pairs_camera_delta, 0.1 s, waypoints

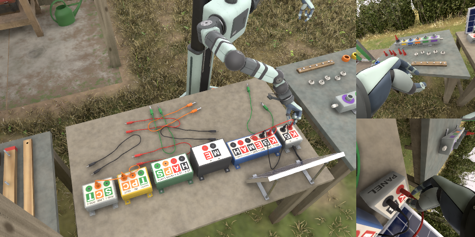R 577 21 1388, -4 99 14, 96 0 28, 5, tips 13 27 104, 13 52 105, 5 36 58, -8 34 53. L 749 -599 1645, -31 85 42, -82 -47 33, 14, tips 13 -20 104, 13 -58 105, 6 -37 62, -9 -34 55. Base. Camera 1238, 0 -58 -81

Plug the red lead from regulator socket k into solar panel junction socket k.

R: position x=-1 y=-2 z=-1 rotation rx=-0.1 ry=+0.4 rz=-0.2 grip=+4 thumb thumb_x=+0 thumb_y=-4 thumb_z=+0 index index_x=-1 index_y=+3 index_z=+0 middle middle_x=+0 middle_y=+0 middle_z=+4 ring ring_x=+0 ring_y=+0 ring_z=+2 | L: position x=+0 y=+1 z=+0 grip=-1 thumb thumb_x=+0 thumb_y=+0 thumb_z=+0 index index_x=+0 index_y=+0 index_z=+0 middle middle_x=-1 middle_y=+0 middle_z=+0 ring ring_x=+0 ring_y=+0 ring_z=+0 | base forward=+0 left=+0 turn_left=+0.0
